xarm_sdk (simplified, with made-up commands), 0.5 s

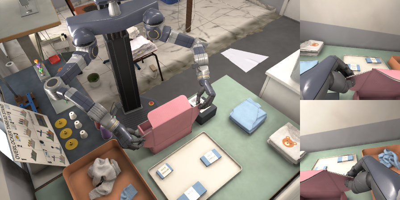R 687 -119 194, 8 71 -70, 99 -11 0, 0, tips 14 36 125, 21 49 125, 4 53 124, -13 52 122, -28 50 110. L 629 213 194, 31 -65 -70, -91 -42 -1, 0, tips 15 -37 124, 21 -50 125, 4 -52 125, -13 -52 122, -27 -49 109. Base. Camera 1212 -219 1077, -63 19 -76, 38 92 -8
right.set_servo_cartesian([686.6, -118.6, 193.6, 179.7, -45.6, 84.1])
right.set_gripper_position(0)
right.move_thumb(14.4, 36.0, 124.5)
right.move_index(21.1, 48.7, 125.1)
right.move_middle(3.8, 53.1, 124.4)
right.move_ring(-13.0, 52.1, 122.1)
right.move_little(-27.8, 49.7, 109.7)
left.set_servo_cartesian([629.2, 213.3, 193.7, -179.4, -45.7, -65.5])
left.set_gripper_position(0)
left.move_thumb(14.9, -37.4, 124.3)
left.move_index(21.5, -50.4, 125.0)
left.move_middle(3.7, -51.8, 125.3)
left.move_ring(-13.2, -51.6, 122.3)
left.move_little(-27.2, -48.6, 109.5)
base.move(0.0, 0.0, 0.0)

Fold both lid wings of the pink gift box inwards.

right.set_servo_cartesian([662.1, -110.0, 192.2, 176.9, -48.8, 67.3])
right.move_thumb(16.4, 52.5, 119.3)
right.move_index(19.6, 40.5, 121.7)
right.move_middle(3.8, 51.9, 124.2)
right.move_ring(-12.1, 48.7, 121.0)
right.move_little(-27.7, 48.9, 109.5)
left.set_servo_cartesian([610.0, 198.5, 193.6, -176.1, -48.8, -48.5])
left.move_thumb(16.2, -52.3, 119.1)
left.move_index(20.9, -45.1, 122.7)
left.move_middle(3.8, -47.6, 123.2)
left.move_ring(-12.2, -47.6, 120.3)
left.move_little(-27.1, -48.5, 109.5)
base.move(0.1, 0.0, 0.0)
